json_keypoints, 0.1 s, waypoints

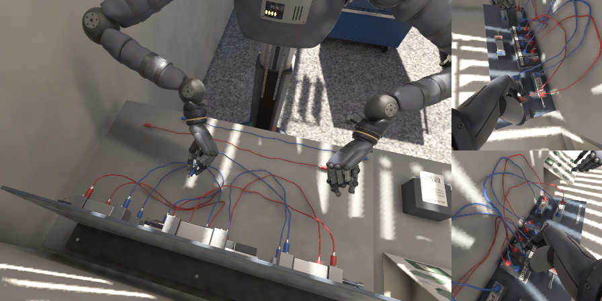R 502 -163 167, 70 -33 -63, 26 95 -20, 2, tips 15 35 124, 17 58 126, 7 45 63, -10 42 56, -22 42 51. L 482 252 205, 68 35 -64, -46 89 0, 10, tips 15 -29 124, 16 -65 125, 7 -43 74, -10 -40 66, -22 -40 59. Base. Camera 780 11 848, -46 -13 -88, -24 97 -1
{"right": {"points": [417.1, -123.9, 242.9, 498.9, -173.2, 169.3, 504.5, -152.8, 165.1], "thumb": [15.3, 35.1, 124.4], "index": [17.0, 58.3, 126.4], "middle": [6.8, 45.0, 62.8], "ring": [-10.4, 42.4, 56.1], "little": [-21.8, 41.7, 51.1]}, "left": {"points": [401.0, 209.7, 282.5, 475.5, 265.4, 205.1, 489.4, 238.3, 205.1], "thumb": [15.0, -28.5, 124.5], "index": [15.6, -64.7, 125.3], "middle": [6.6, -43.2, 74.0], "ring": [-9.6, -40.0, 65.9], "little": [-21.8, -39.6, 59.2]}, "base": [0.0, 0.0, 0.000]}

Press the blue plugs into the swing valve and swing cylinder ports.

{"right": {"points": [505.9, -124.9, 207.5, 594.4, -158.1, 132.9, 594.5, -139.0, 127.1], "thumb": [17.3, 52.5, 117.9], "index": [18.7, 40.0, 118.7], "middle": [6.7, 44.6, 62.9], "ring": [-10.5, 42.1, 56.3], "little": [-21.2, 41.0, 51.3]}, "left": {"points": [401.4, 209.9, 281.8, 475.8, 265.6, 204.3, 489.8, 238.4, 204.3], "thumb": [15.0, -28.5, 124.6], "index": [15.5, -64.9, 125.2], "middle": [6.5, -42.7, 73.9], "ring": [-9.7, -40.0, 65.6], "little": [-21.4, -39.7, 58.7]}, "base": [0.2, 0.0, -0.001]}
